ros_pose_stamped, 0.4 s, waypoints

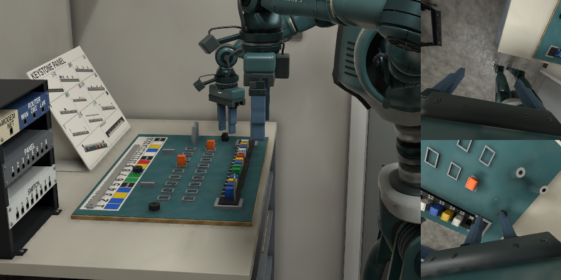R 443 -489 941, 0 1 -100, 70 -71 -1, 35. L 292 297 1180, 0 0 -100, 0 -100 0, 110. Base. Camera 216 1381 1487, 14 -95 -30, -99 -14 -2
right_pose: {position: {x: 0.4433, y: -0.4894, z: 0.9409}, orientation: {x: -0.926, y: -0.378, z: 0.000, w: 0.004}}
right_gripper: {position: 0.0349}
left_pose: {position: {x: 0.2920, y: 0.2973, z: 1.1805}, orientation: {x: 1.000, y: 0.001, z: 0.000, w: 0.000}}
left_gripper: {position: 0.1100}
base: {forward: 0.0000, left: 0.0000, turn_left: 0.000}

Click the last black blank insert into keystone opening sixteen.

right_pose: {position: {x: 0.4521, y: -0.5165, z: 0.9390}, orientation: {x: -0.831, y: -0.556, z: -0.001, w: 0.001}}
left_pose: {position: {x: 0.2921, y: 0.2973, z: 1.1805}, orientation: {x: 1.000, y: 0.001, z: 0.000, w: 0.000}}
base: {forward: 0.0000, left: -0.0001, turn_left: 0.000}
